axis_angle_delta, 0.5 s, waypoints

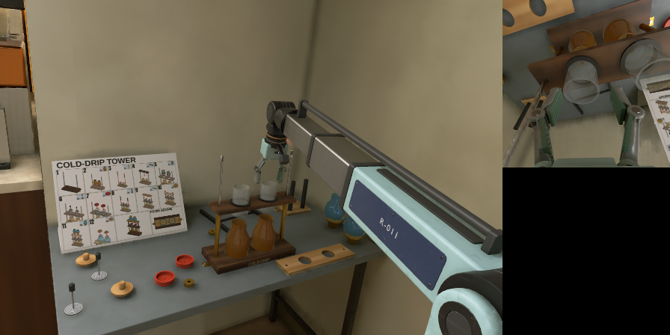R 825 -168 1034, 17 -3 -99, 22 98 0, 66. Camera -78 466 1433, 81 -50 -32, -50 -86 9

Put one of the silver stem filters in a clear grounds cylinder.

position: -3.9 18.3 2.0; rotation: 0.10 0.61 0.79 5.1; gripper: 4.2
